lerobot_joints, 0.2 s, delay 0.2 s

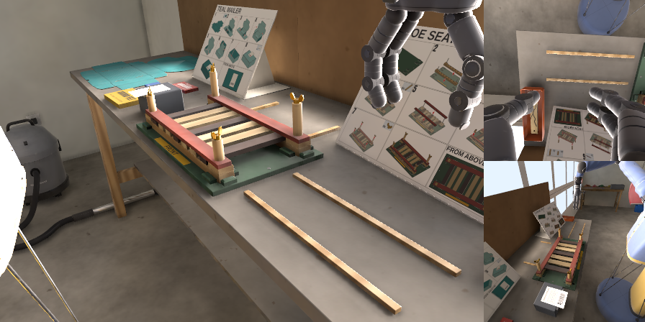R joints 134 41 -127 109 -74 29 52, 720 -284 1062, 0 0 -100, -16 99 0, 89, tips 0 -56 177, 15 55 178, -15 55 178. Torso joints 593. Base. Camera 335 -698 1244, 28 86 -43, 93 -35 -8
{"j1.pos": 134.5, "j2.pos": 40.5, "j3.pos": -127.1, "j4.pos": 109.1, "j5.pos": -74.4, "j6.pos": 28.7, "j7.pos": 52.3, "grip.pos": 58, "thumb_x.pos": 0.0, "thumb_y.pos": -56.5, "thumb_z.pos": 176.8, "index_x.pos": 15.2, "index_y.pos": 55.1, "index_z.pos": 178.5, "middle_x.pos": -15.2, "middle_y.pos": 55.0, "middle_z.pos": 178.3, "t1.pos": 592.9, "forward.pos": 0.0, "left.pos": 0.0, "turn_left.pos": 0.0}

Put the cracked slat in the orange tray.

{"done": true}
